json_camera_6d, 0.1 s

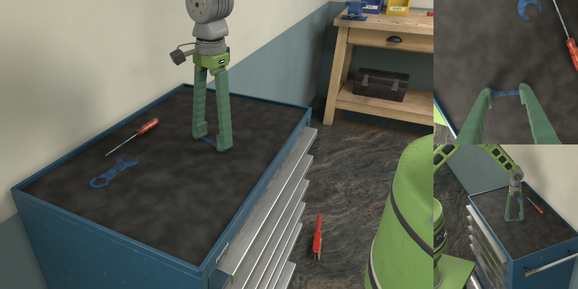R -13 -20 893, 0 86 52, -70 -37 61, 68. Camera 465, -1 -86 -51
{"arm": {"position": [-0.013, -0.020, 0.893], "rotation": [-0.714, 0.364, -0.598, -0.700, -0.365, 0.614], "gripper": 0.068}}

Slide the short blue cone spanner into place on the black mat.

{"arm": {"position": [-0.004, -0.012, 0.891], "rotation": [-0.560, 0.429, -0.709, -0.828, -0.285, 0.482], "gripper": 0.068}}
